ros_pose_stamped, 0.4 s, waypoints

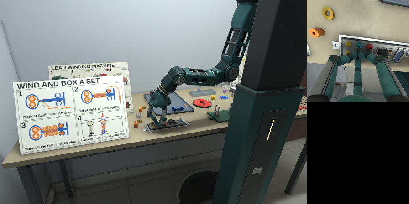R 70 391 39, 0 0 -100, -36 -93 0, 6, tips 0 -11 152, 9 5 152, -11 7 152. Base. Camera -636 615 468, 88 -24 -40, -26 -97 1
pose: {position: {x: 0.0696, y: 0.3909, z: 0.0388}, orientation: {x: -0.983, y: 0.184, z: 0.000, w: 0.001}}
gripper: {position: 0.0064}
thumb: {thumb_x: 0.0000, thumb_y: -0.0109, thumb_z: 0.1517}
index: {index_x: 0.0090, index_y: 0.0052, index_z: 0.1519}
middle: {middle_x: -0.0115, middle_y: 0.0066, middle_z: 0.1517}
base: {forward: 0.0000, left: 0.0000, turn_left: 0.000}

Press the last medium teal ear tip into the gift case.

pose: {position: {x: 0.0693, y: 0.3911, z: 0.0303}, orientation: {x: -0.983, y: 0.184, z: 0.000, w: 0.000}}
gripper: {position: 0.0000}
thumb: {thumb_x: 0.0000, thumb_y: 0.0009, thumb_z: 0.1454}
index: {index_x: -0.0078, index_y: -0.0031, index_z: 0.1415}
middle: {middle_x: 0.0058, middle_y: -0.0030, middle_z: 0.1405}
